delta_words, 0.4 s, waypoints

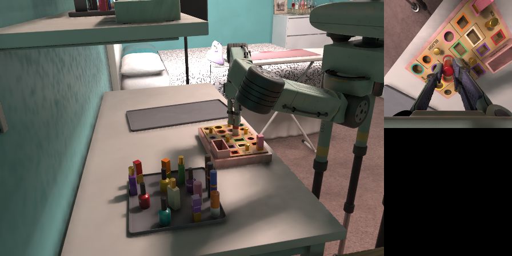R 147 441 1098, 0 100 0, -56 0 -83, 22. Base. Camera 1344, -2 39 92, 100 4 0

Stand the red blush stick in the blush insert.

R left 1 down 11 close 10 B500500500
